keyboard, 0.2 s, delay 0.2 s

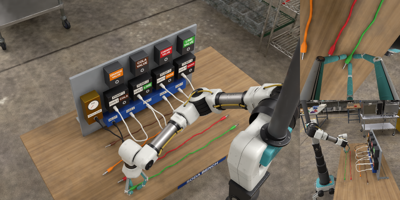R -90 1480 845, 0 100 0, 56 0 -83, 26, tips 0 -20 199, 17 10 199, -17 10 199. Base. Camera 1492, -1 73 69, 100 1 0

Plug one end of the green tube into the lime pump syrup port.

> x7 thumb 0 5 0 index -5 -2 0 middle 4 -2 0
